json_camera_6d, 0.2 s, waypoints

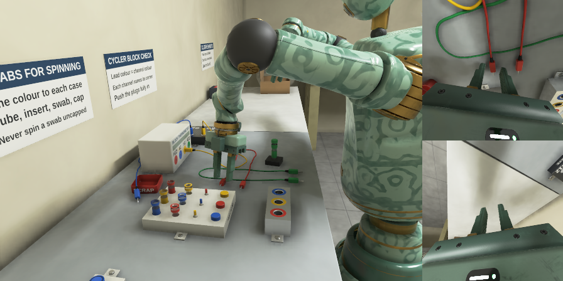R 278 -261 1273, -13 76 64, -91 17 -38, 25. L 34 99 854, -6 98 18, 78 16 -61, 33. Base. Camera 397, -5 -95 -32
{"right": {"position": [0.278, -0.261, 1.273], "rotation": [0.402, 0.629, -0.666, -0.907, 0.174, -0.383], "gripper": 0.025}, "left": {"position": [0.034, 0.099, 0.854], "rotation": [0.627, -0.106, 0.772, 0.777, 0.156, -0.610], "gripper": 0.033}, "base": [0.000, 0.000, 0.000]}

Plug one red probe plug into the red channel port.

{"right": {"position": [0.278, -0.261, 1.273], "rotation": [0.402, 0.629, -0.666, -0.907, 0.174, -0.383], "gripper": 0.025}, "left": {"position": [0.035, 0.108, 0.857], "rotation": [0.627, -0.105, 0.772, 0.777, 0.158, -0.609], "gripper": 0.033}, "base": [0.000, 0.000, 0.000]}
